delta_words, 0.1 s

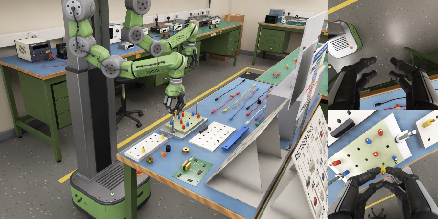R 66 594 1229, 0 100 0, -91 -1 -41, 8, tips 18 -11 146, 18 12 146, -18 6 144, -18 -6 144. L 190 552 1851, 0 100 0, 84 0 55, 30, tips 18 23 146, 18 -23 147, -18 -23 147, -18 23 147. Base. Camera 1472, 1 43 90, 100 -3 0

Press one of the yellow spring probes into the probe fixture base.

R down 12 near 1 tipright 1 close 8t500508497i501489495m500496498r500504498 L right 0 open 1t500500501i500500500m500500500r500500500 B500500500
